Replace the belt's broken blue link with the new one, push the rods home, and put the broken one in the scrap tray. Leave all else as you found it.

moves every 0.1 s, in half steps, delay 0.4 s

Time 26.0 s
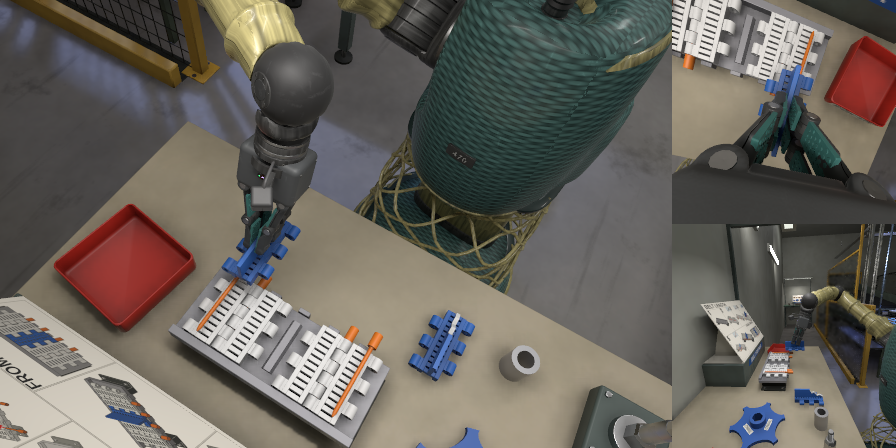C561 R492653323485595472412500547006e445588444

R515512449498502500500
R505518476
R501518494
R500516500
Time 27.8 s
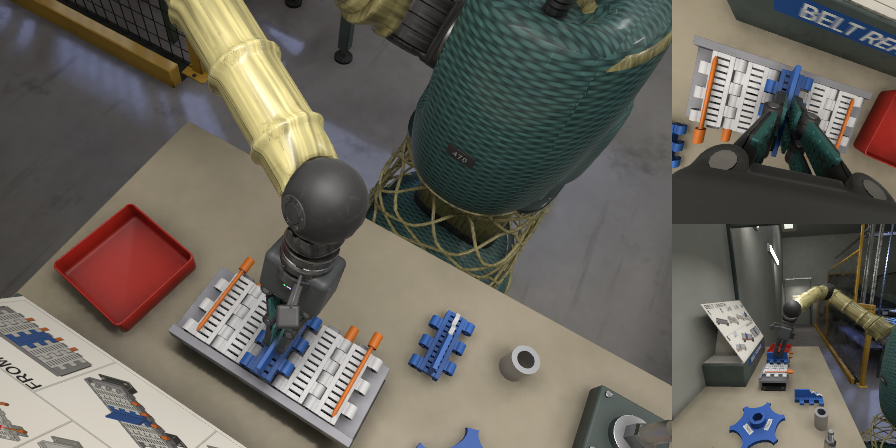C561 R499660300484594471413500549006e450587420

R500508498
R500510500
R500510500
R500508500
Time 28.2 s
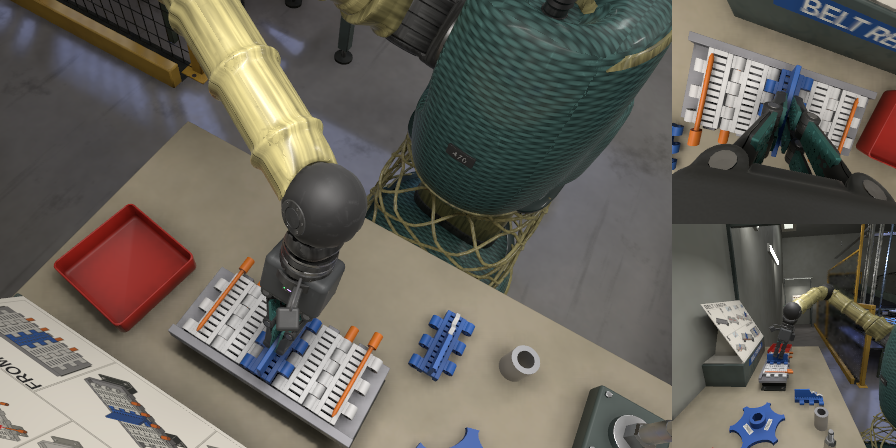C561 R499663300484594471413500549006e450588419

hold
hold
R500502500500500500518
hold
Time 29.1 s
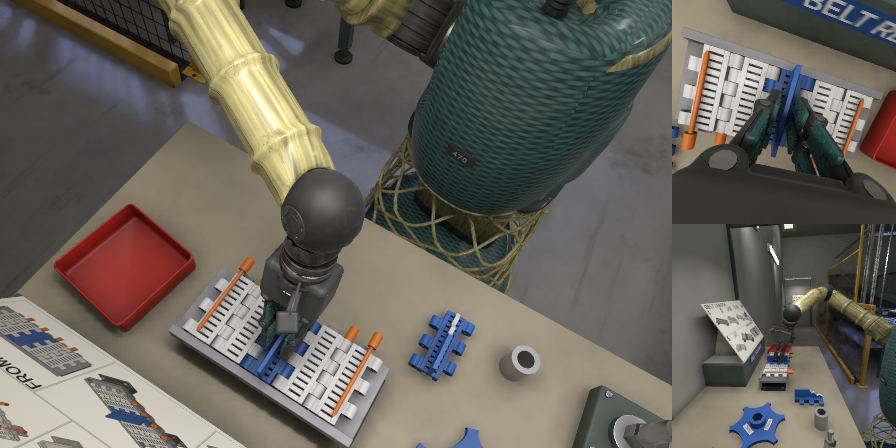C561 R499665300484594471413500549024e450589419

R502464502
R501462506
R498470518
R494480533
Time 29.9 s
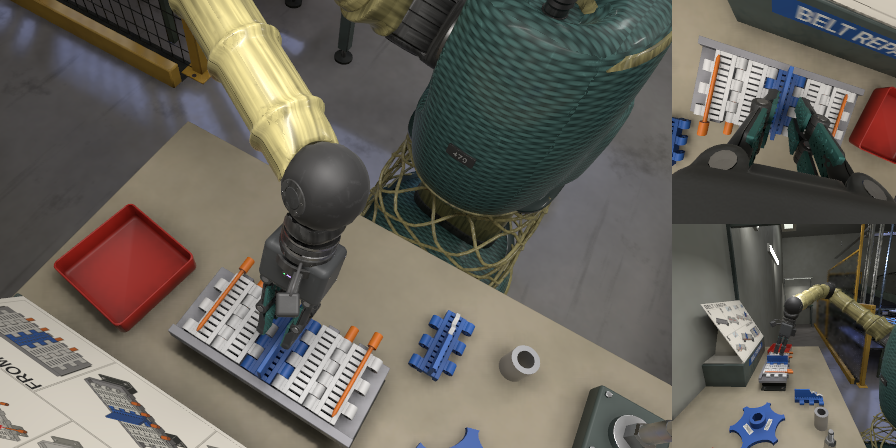C561 R498655306484594471413500549024e450585425

R475520584
R473530569
R474546543
R477558519
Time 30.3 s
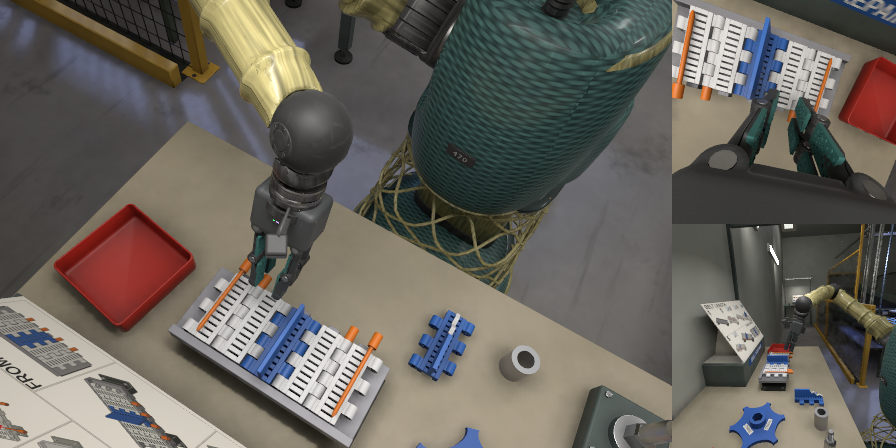C561 R493658326484594470413500549024e444589443

R487552506
R496534501
R502516500
hold
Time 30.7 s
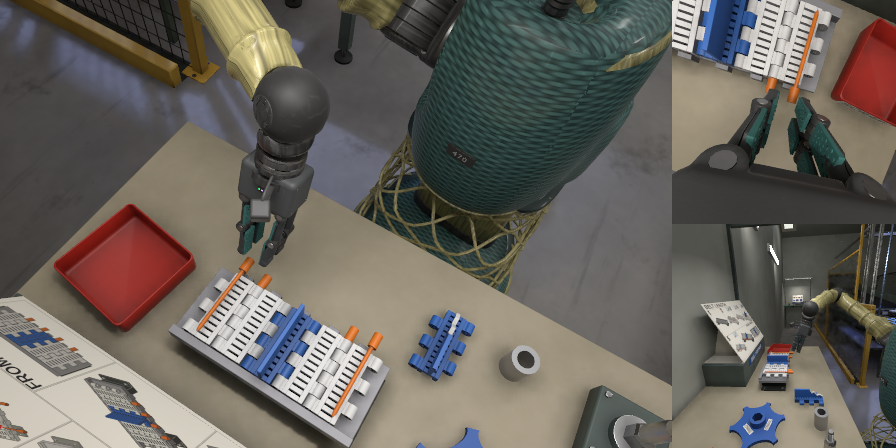C561 R488666334484594471413500549024e440596454

hold
R500500500
hold
hold
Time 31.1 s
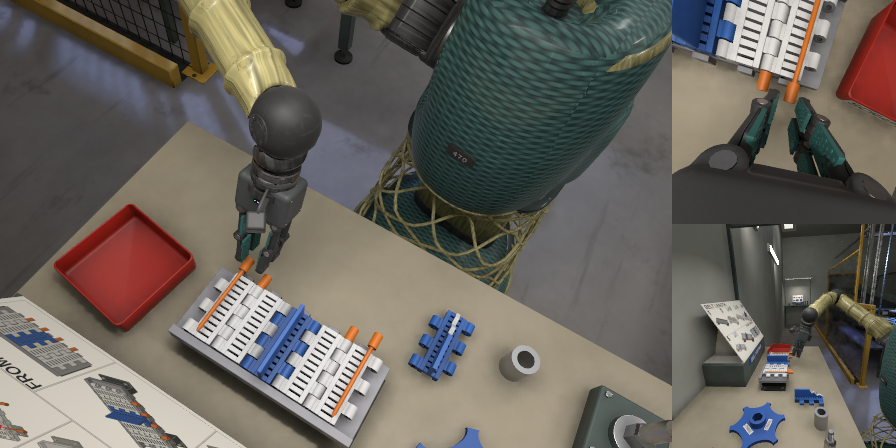C561 R487671334484594471413500549024e439597453

R502500500500500500476
hold
hold
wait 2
R506492503
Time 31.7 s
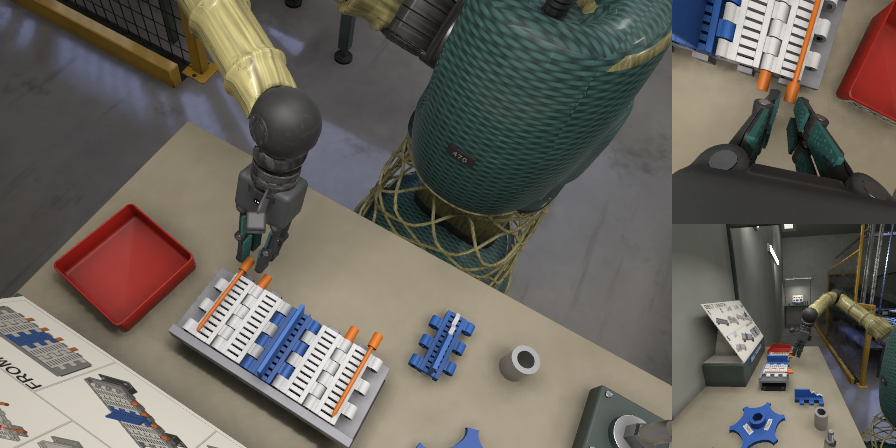C561 R488671334484594471413500549013e439597453

R513484508
R535480525
R565486543e509482507
R586492551e512478500
R596496553
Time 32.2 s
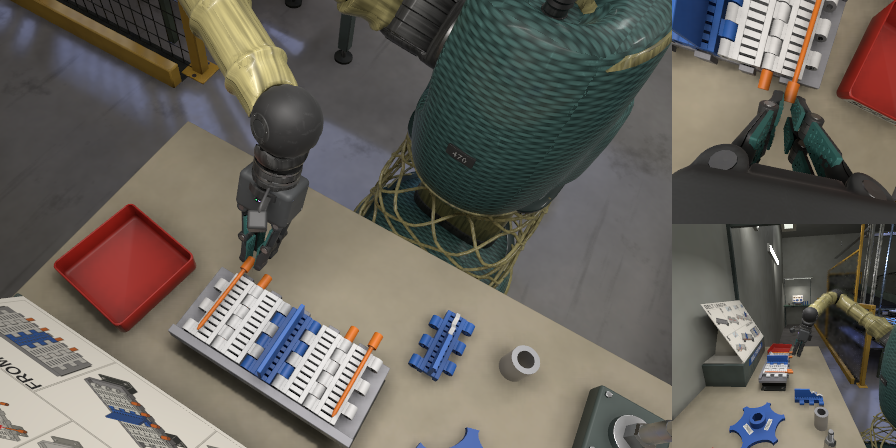C561 R489670335484594471413500549012e439596454

R594504540
R586516521
R560526502
R529530492
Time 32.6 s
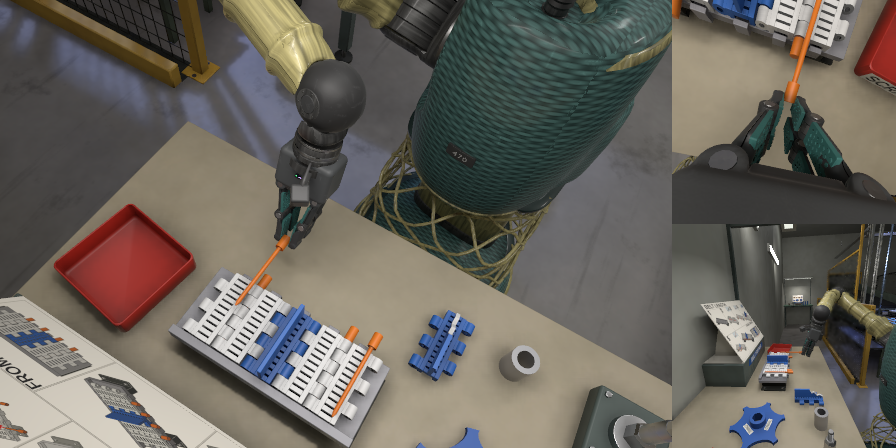C561 R506668345483594471413500549012e442591454

R509522491
R501510494
hold
hold
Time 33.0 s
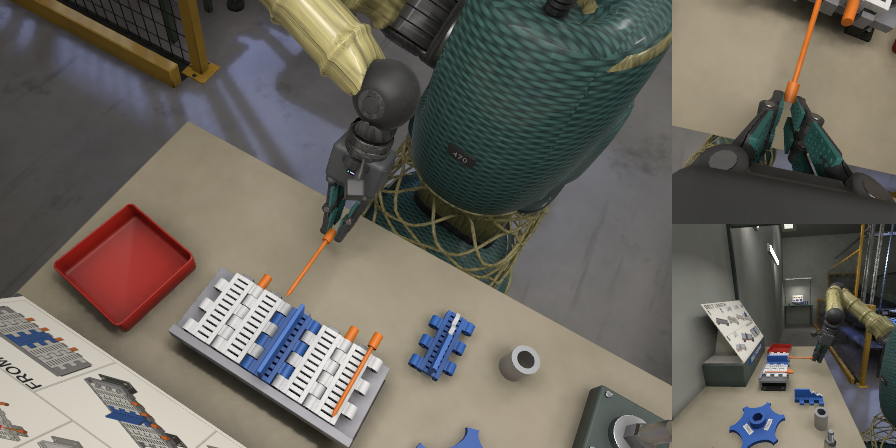C561 R519673347483594471413500549012e446585445

hold
R500502498500498500500
R497502494
R490502485500498500500
R485500474
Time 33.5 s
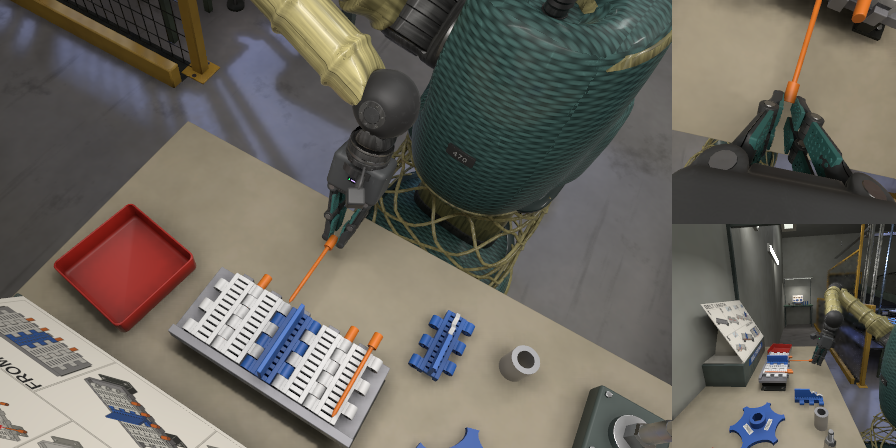C561 R519674346484594471413500549012e446586444

R479500461e494512481
R472500448e495514475
R465500439e498512471
R464500435e498510469
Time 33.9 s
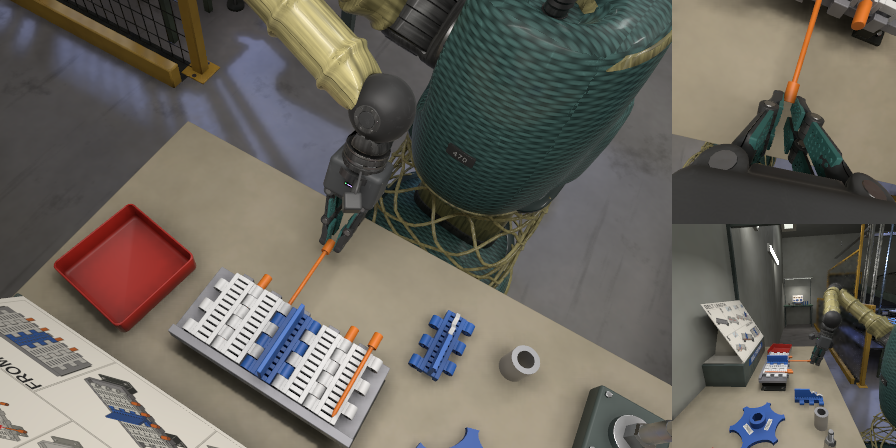C561 R516674342484594471412500548012e446587442

R467500439e500510472
R472500450e501508476
R480498465
R488498480
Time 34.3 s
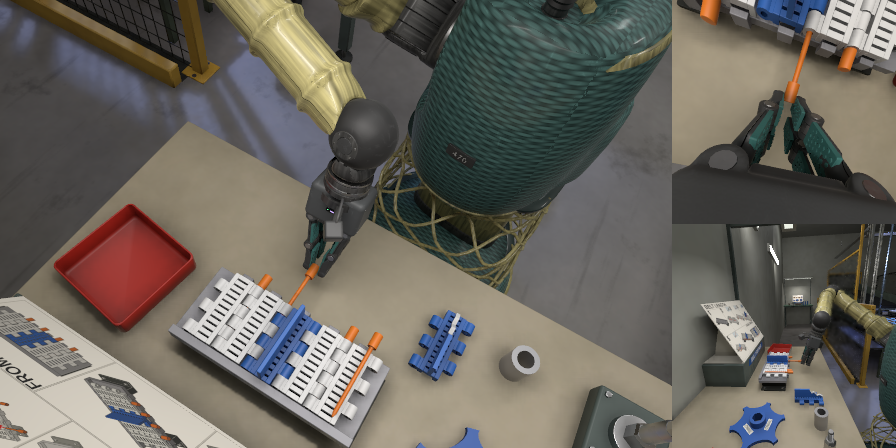C561 R510674330485595472412500548012e445589436

R495500491
R498500498
hold
hold
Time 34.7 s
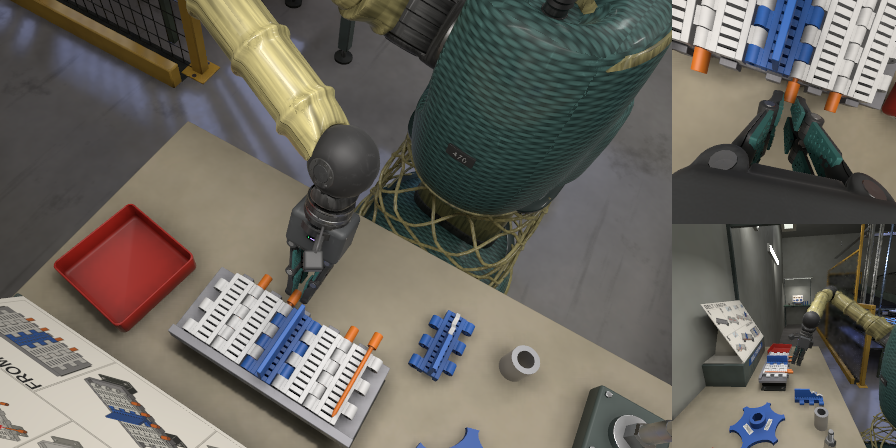C561 R505674322484594471412500548012e445591432

hold
R500500498500500500514
R500500498500500500511
hold
hold
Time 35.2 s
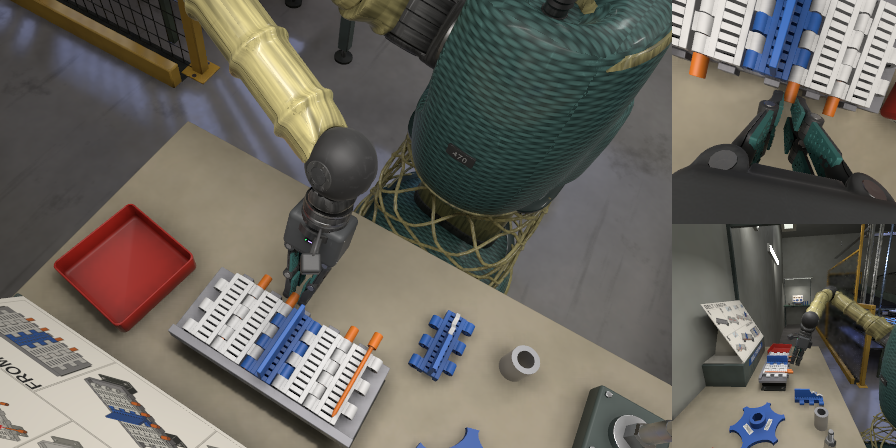C561 R505674322484594471412500548013e445591432

R507496511
R517490528
R528484532
R538482521
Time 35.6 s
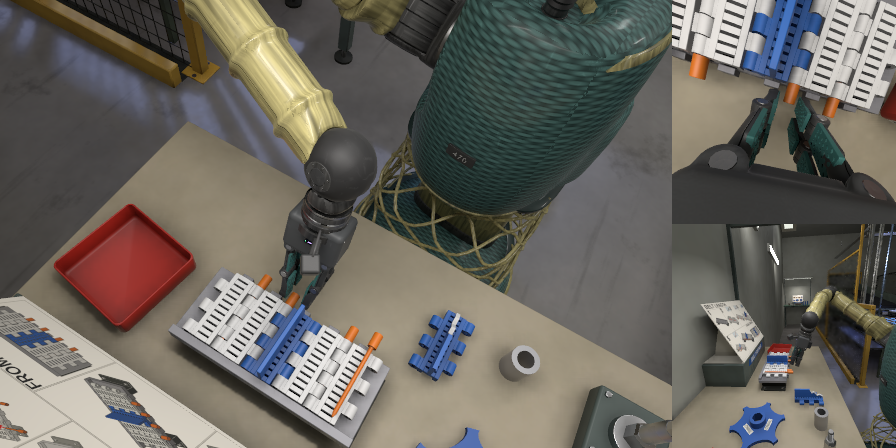C561 R505674322484594471412500548024e445591432

R551486498
R568490476500502500500
R579492464e540472421
R582492458500502500500e547474415
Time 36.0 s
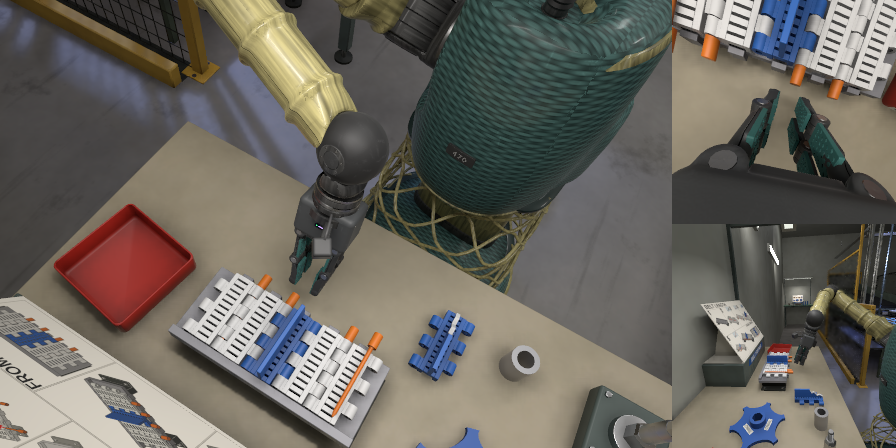C561 R511671327484594471412500548024e446588434

R576494457500502500500e549476420
R572496461
R551498462
R523504465
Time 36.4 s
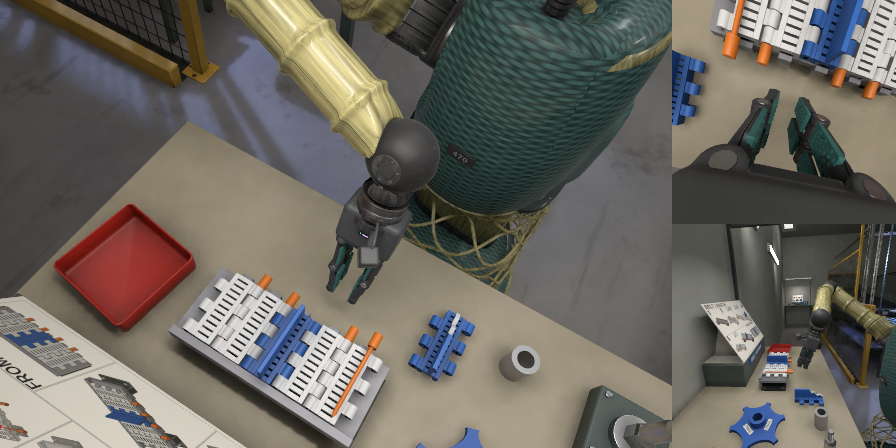C561 R526669320484594471413500549024e455581419

R498510467
R486514468
R485510474
R492506487500502500500
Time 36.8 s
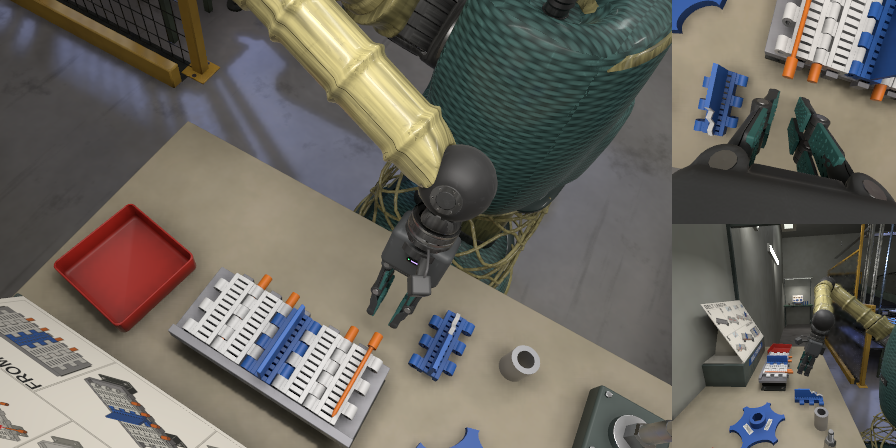C561 R537669312483594472413500550024e463578406

hold
hold
hold
hold
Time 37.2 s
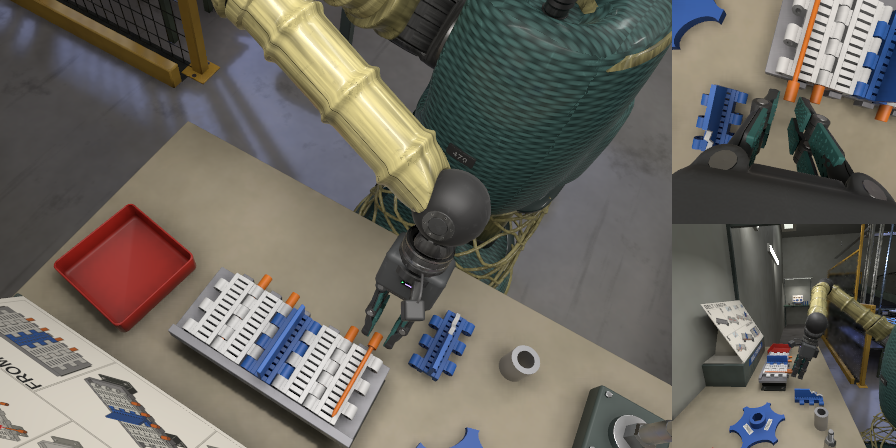C561 R534672307483594472414500550024e463580403

R500500500500500500476
hold
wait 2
R501494504
R504484513500498500500
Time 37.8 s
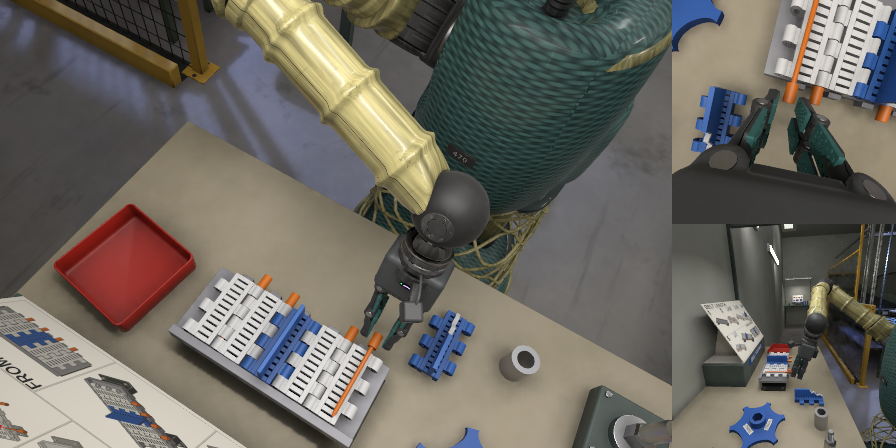C561 R534672307483594472414500550013e463580403

R505480539
R503484573
R502490597
R498496607e472496577
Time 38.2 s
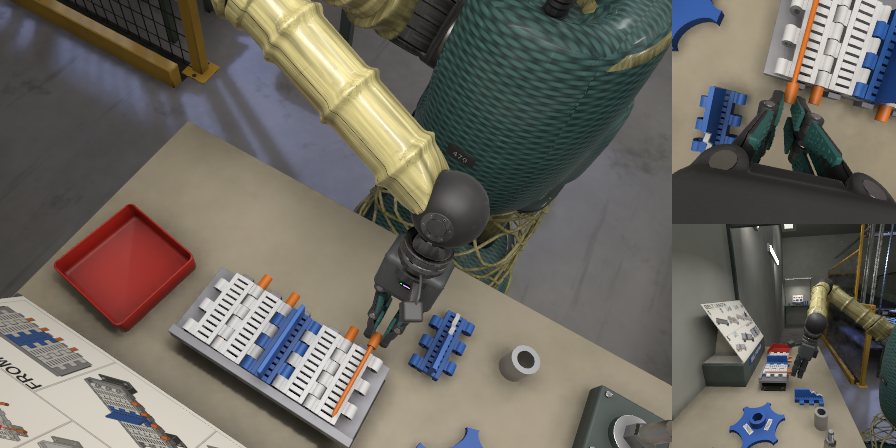C561 R535670308483594472413500550012e463580404

R489504601
R475516585
R473524557
R479530523
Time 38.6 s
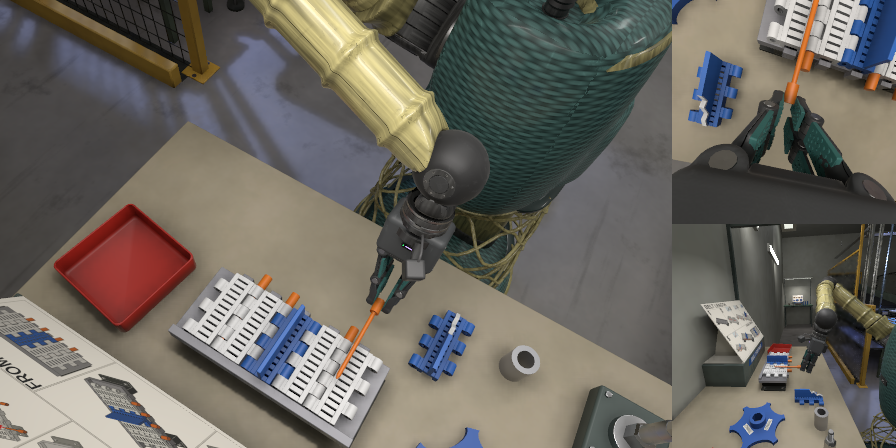C561 R535668327483594470413500550012e458577419

R488526500
hold
R500502500
hold
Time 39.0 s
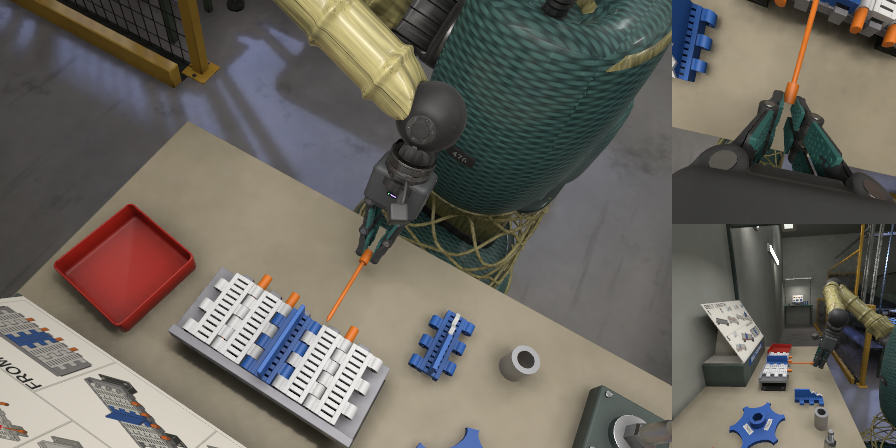C561 R530673340484594471413500550012e453580430

hold
hold
R498500498
R497502494500502500500
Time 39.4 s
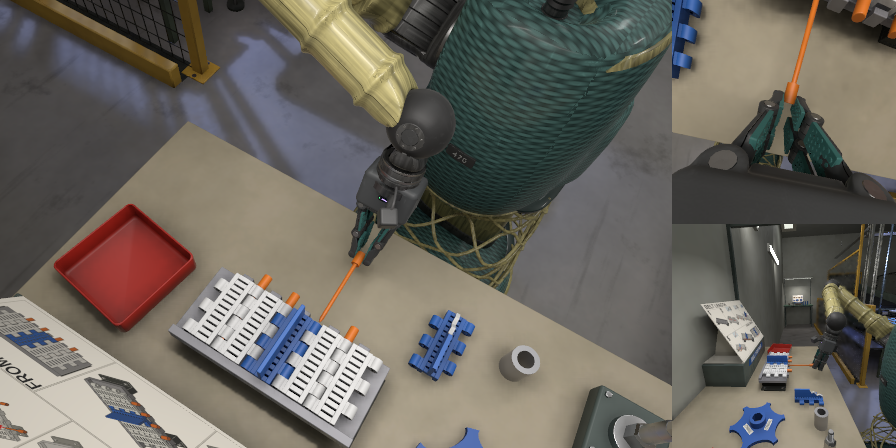C561 R529674340483594471413500550012e453580429

R492502485
R487500474
R479500461
R470500448e490518483
R465500439e491520477
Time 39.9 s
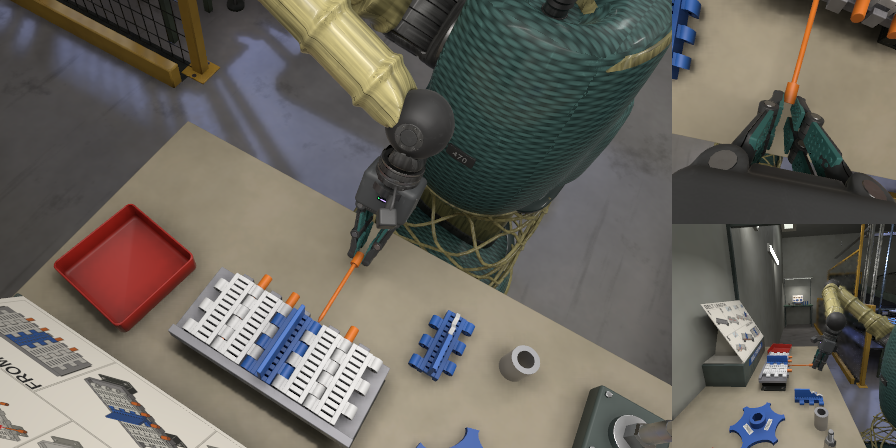C561 R529675339483594472414500551012e452581429

R462500437e495516477
R467498441e497514477
R472498450
R480500465
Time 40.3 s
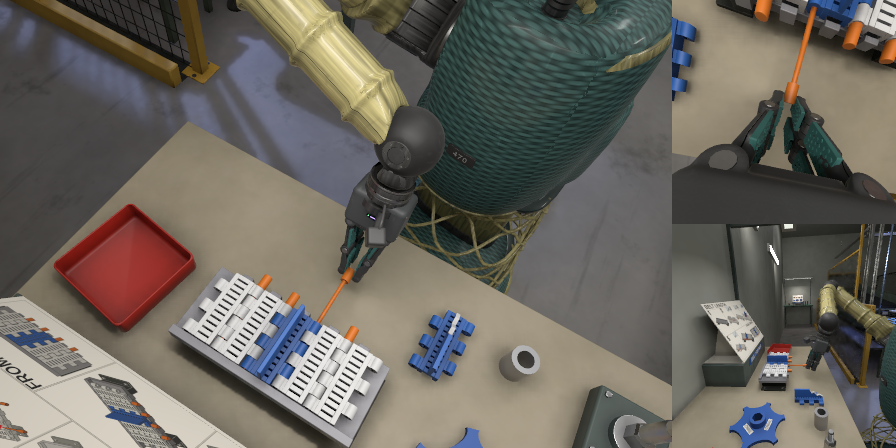C561 R522674327484595472414500551012e451584424

R488500480
R495498491
hold
R500500498
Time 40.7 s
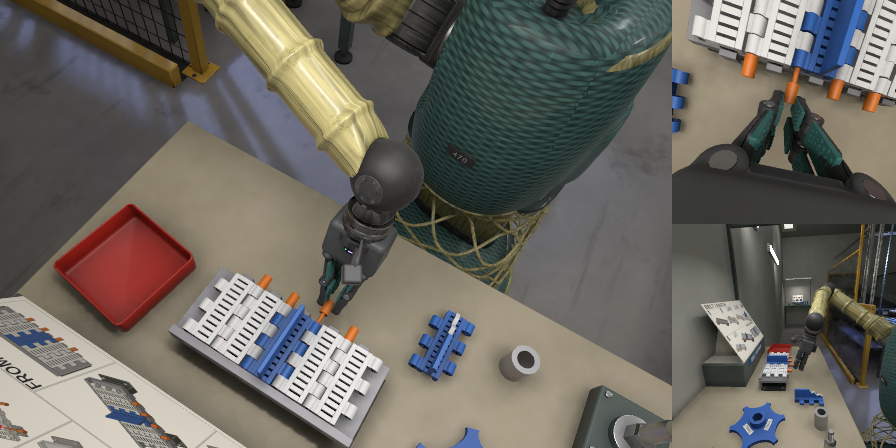C561 R516674317484595472414500551012e451587420

hold
hold
R500500500
hold
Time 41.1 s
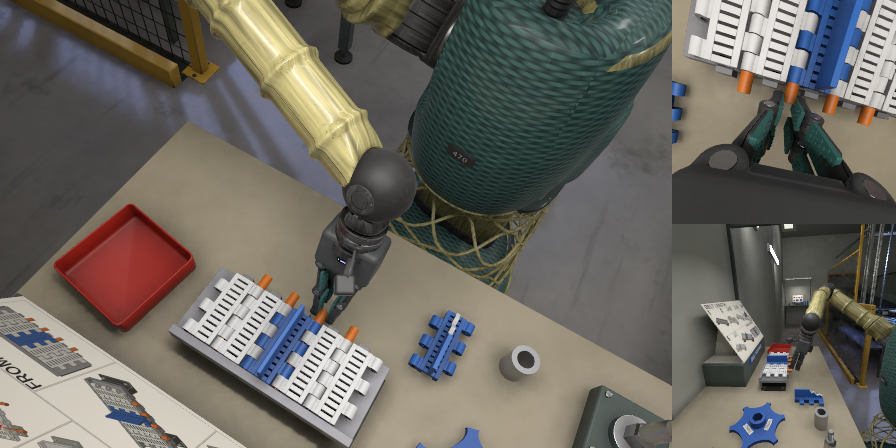C561 R515674316483595472414500551012e451587420

hold
hold
R500500500500500500518
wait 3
R502498500
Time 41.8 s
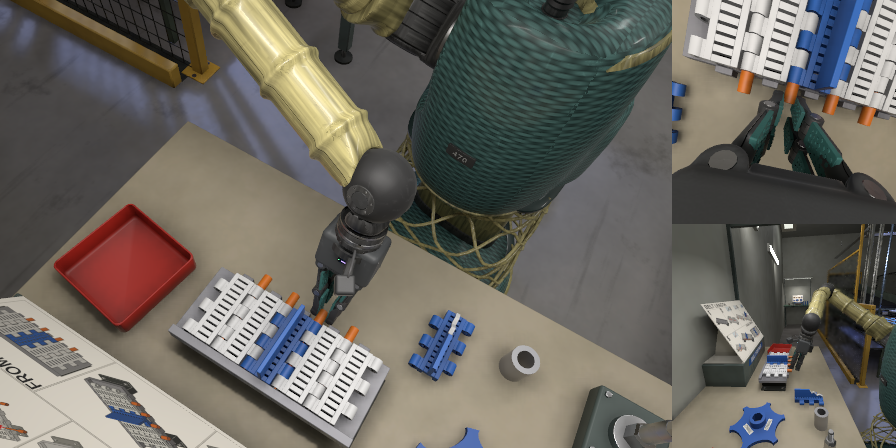C561 R515674315483594472414500551022e451587420

R503482504
R509460509
R519448507
R531448498
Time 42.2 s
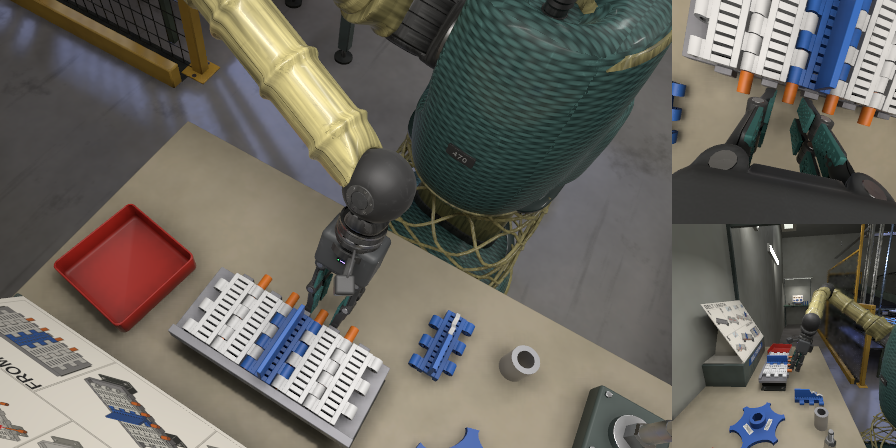C561 R515674316483594472414500551031e451587420

R557456483500500500500
R580466472
R595478464e553470430
R598488462498498502500
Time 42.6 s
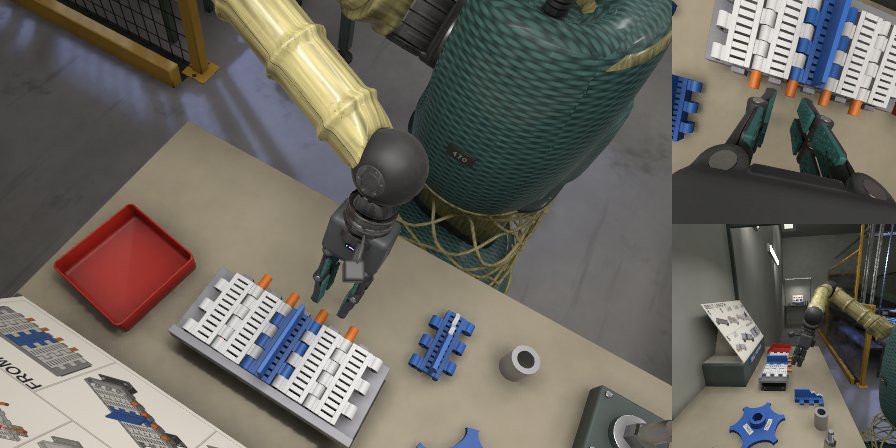C561 R519664317483594471414500550031e454582422

R596496462
R597502464
R585510469498500500500
R566520476
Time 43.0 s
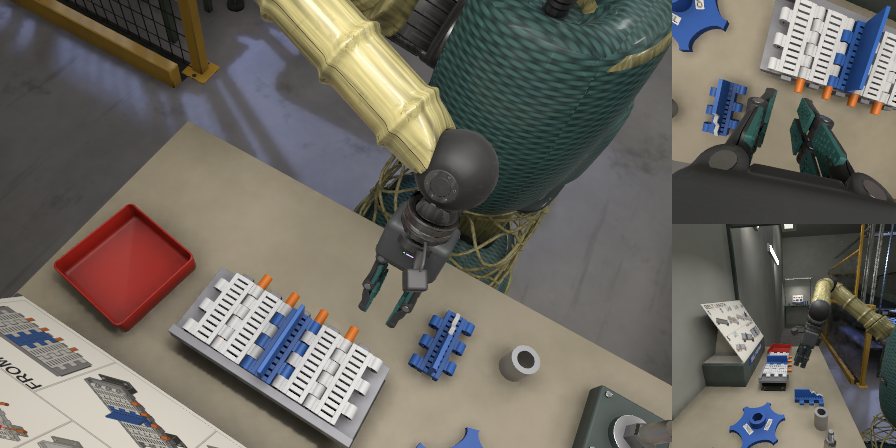C561 R538659309483594471413500550031e466575408

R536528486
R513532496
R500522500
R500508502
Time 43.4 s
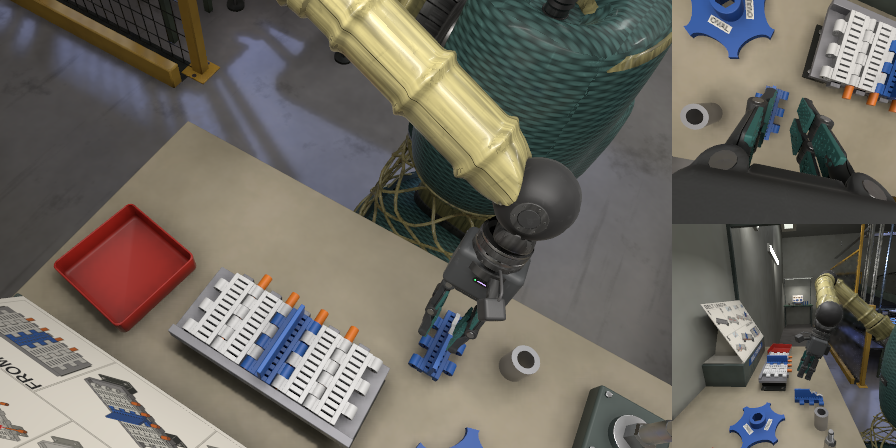C561 R556661303482594470413499550031e479571393

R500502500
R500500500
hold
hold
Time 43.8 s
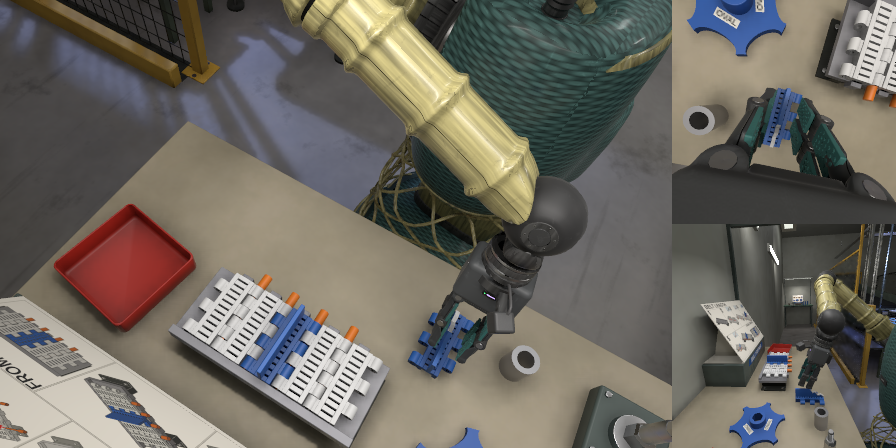C561 R558666302483594470413500550031e480572390

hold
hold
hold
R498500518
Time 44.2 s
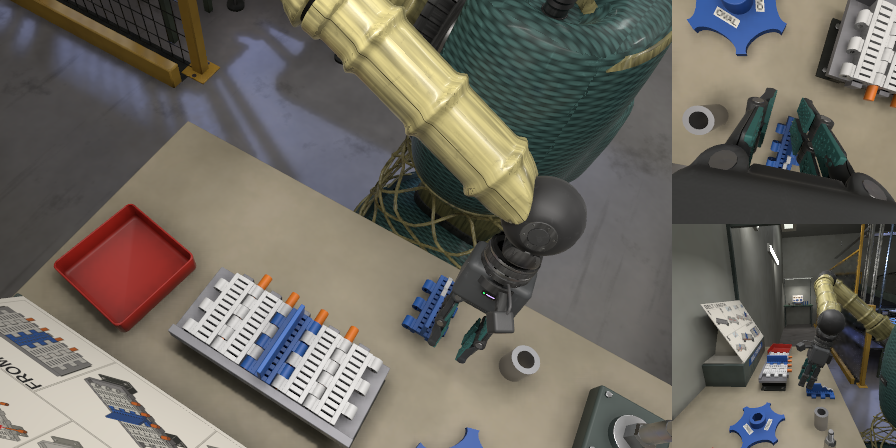C561 R558666302483594470413500550031e480572390

R497500540e485496524
R494498566e477492537
R492498578500502500500e476488547
R494500566
R496502546
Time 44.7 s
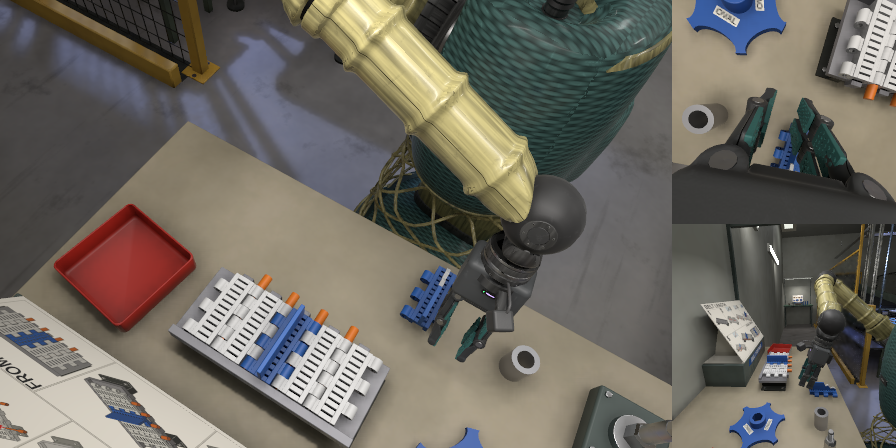C561 R558666306483594470413500550031e479571393

R497502524
R499500510
hold
hold
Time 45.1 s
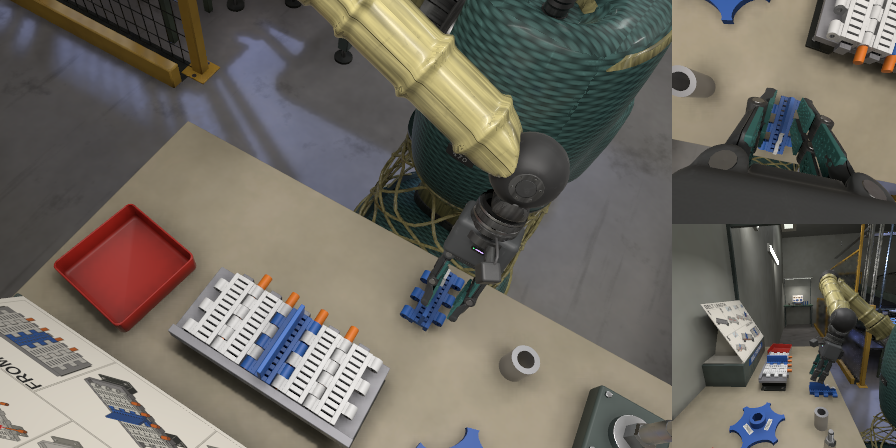C561 R556666319482594469414500550031e475569402

hold
R500522498
R498542498
R499550496
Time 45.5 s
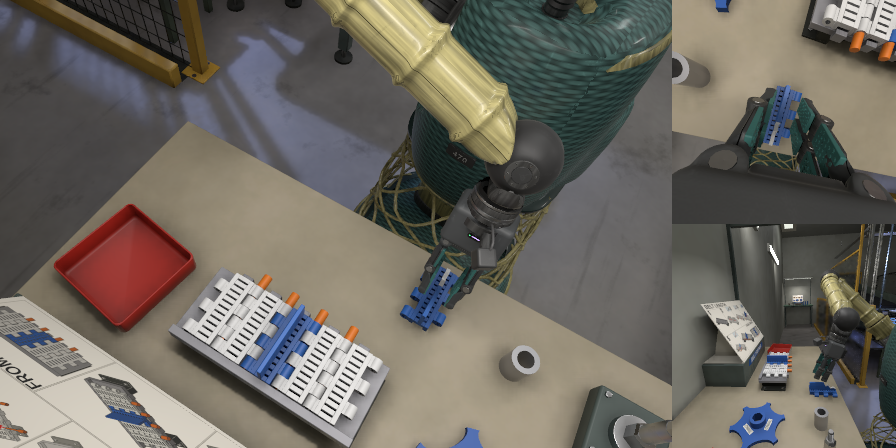C561 R556666321482594470414500551031e474569403

R499542496
R500526498
R500510500
hold
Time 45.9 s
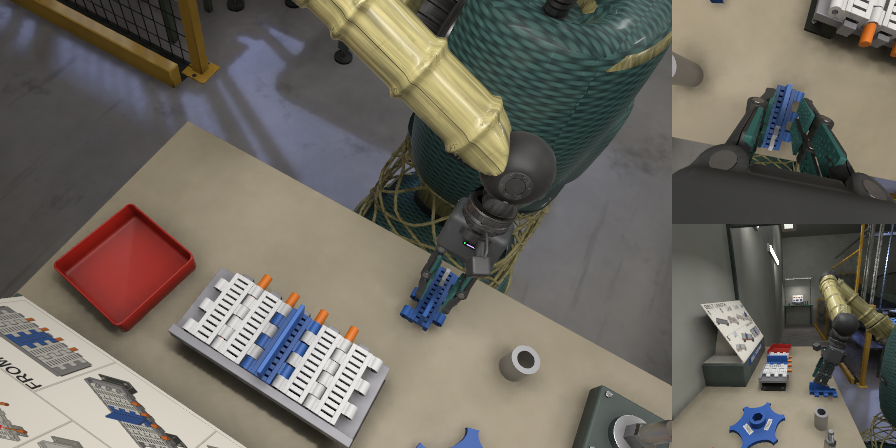C561 R556673321482594470414500551031e474571399

hold
hold
R500500500500502500470
hold
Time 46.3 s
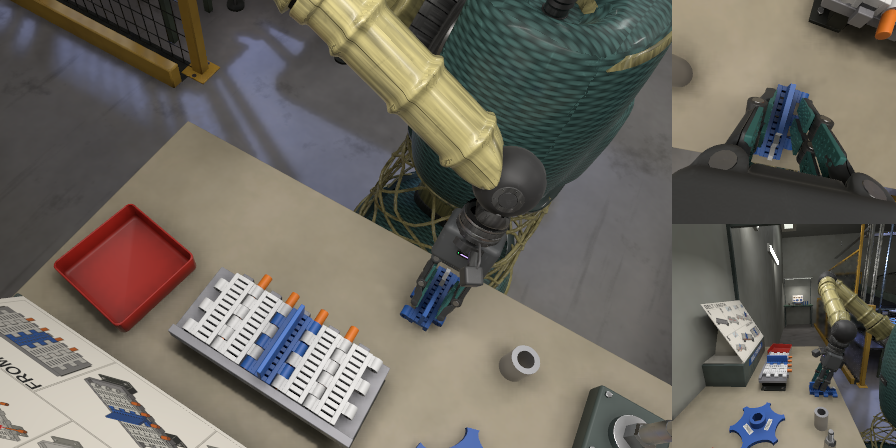C561 R555677321482594470414500551031e475572397

R502500500500500500500
hold
R500500500
hold
R500490500
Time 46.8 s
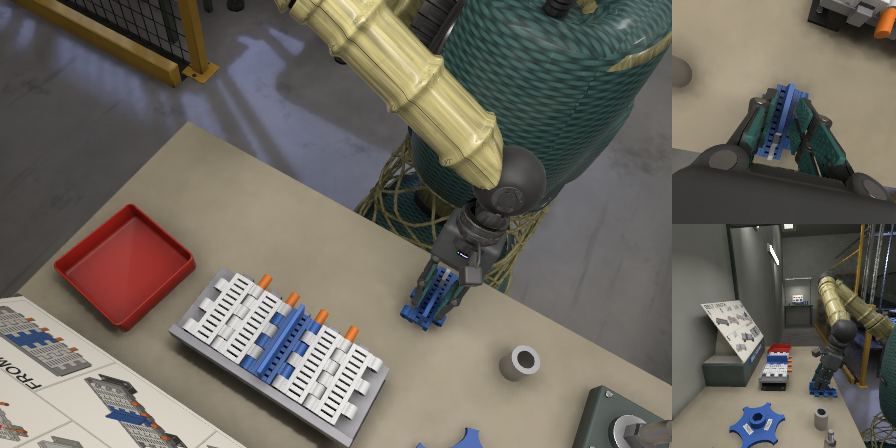C561 R555677321482594470414500551006e475572397

R500472500
R502444500
R502416498
R498400498e496478544
R496398499e494482544
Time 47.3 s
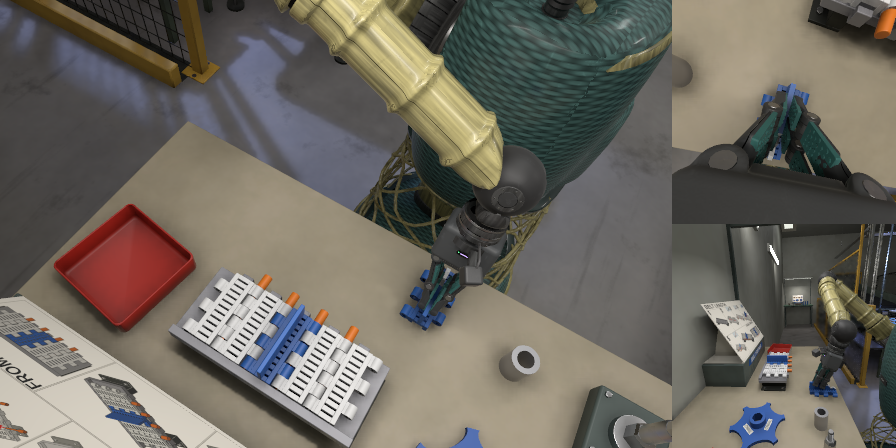C561 R555675321482594470414500551006e475571399

R478414501
R451442502500502500500
R423472504500504500500
R404494506
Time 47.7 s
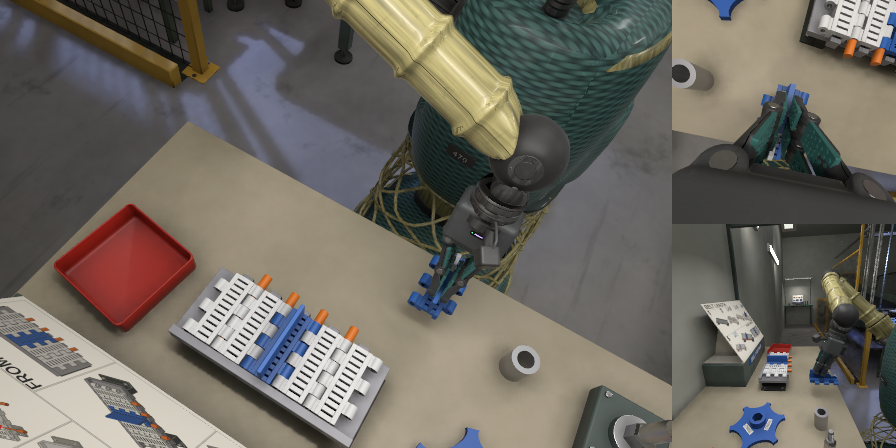C561 R555657320482594470414500551006e474566408

R396506507500504500500
R394508507e442540555
R395508505500504502500e447542554
R394510507e455540555
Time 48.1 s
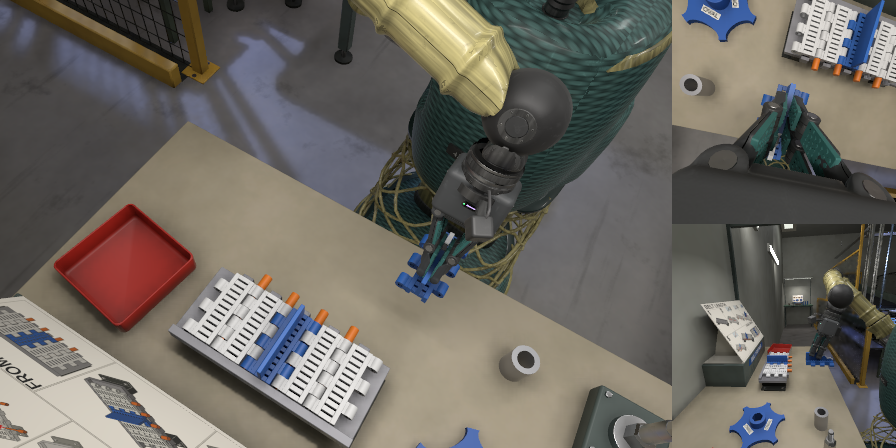C561 R540646321482594470415501552006e465569420

R394510507500504502500e457540555
R394508507e461540553
R394508507502504500500e465540552
R396510507e467540550
